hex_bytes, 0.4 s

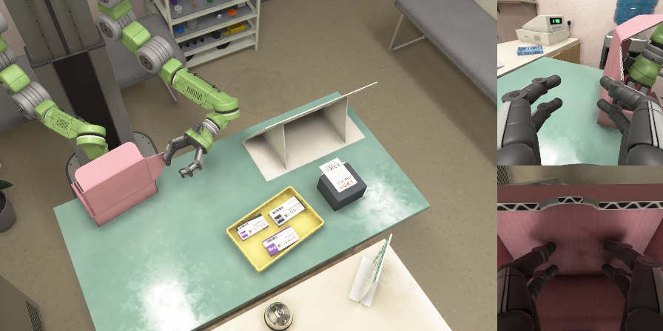R -395 1393 761, 16 97 -20, 79 -1 61, 63, tips 19 -40 147, 18 39 147, -18 40 147, -18 -41 146. L -194 1254 780, -62 21 -76, -78 -2 63, 52, tips 19 34 146, 18 -34 147, -18 -34 146, -18 34 146. Base. Camera 2266, 2 85 53, 100 -3 0

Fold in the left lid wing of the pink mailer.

7FC8078038008008007548008008008008197F680080080080080080081A9CB8BD65F85487796C800800800800800800800800800800800800800800800
